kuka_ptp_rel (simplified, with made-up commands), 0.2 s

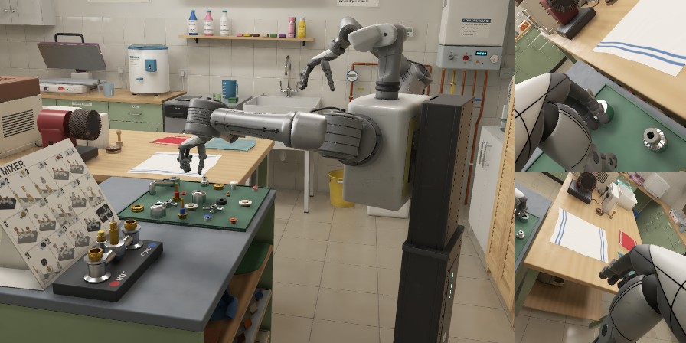R joints 26 99 16 111 -84 92 -150, 446 -402 1237, 0 0 -100, 100 0 0, 104, tips 9 -10 133, 25 112 135, 7 113 135, -11 113 131. L joints 90 26 -91 82 56 -66 89, 765 -42 944, -1 0 -100, -100 -3 1, 40, tips 14 -23 134, 26 -79 135, 7 -79 135, -11 -43 71. Torso joints 695. Base. Camera -352 1361 1464, 49 -82 -28, -86 -52 2

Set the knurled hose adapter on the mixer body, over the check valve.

R: PTP_REL {A1 0.21, A2 0.23, A3 -0.35, A4 0.07, A5 0.13, A6 -0.20, A7 0.11}
L: PTP_REL {A1 0.28, A2 -5.76, A3 0.59, A4 -4.23, A5 -0.19, A6 -4.47, A7 5.59}
